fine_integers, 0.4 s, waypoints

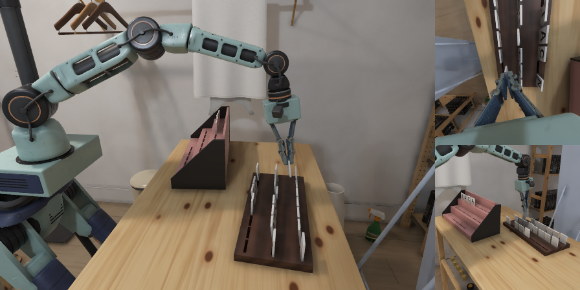R 731 127 123, 18 -3 -98, -98 -12 -18, 4. Base. Camera 647 -647 482, -15 91 -38, 99 15 -3
73106,12703,12266,-22659,20151,-2332,373,0,0,0

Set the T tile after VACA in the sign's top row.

66236,14153,18182,-28391,12370,-2005,0,-2,1,-1
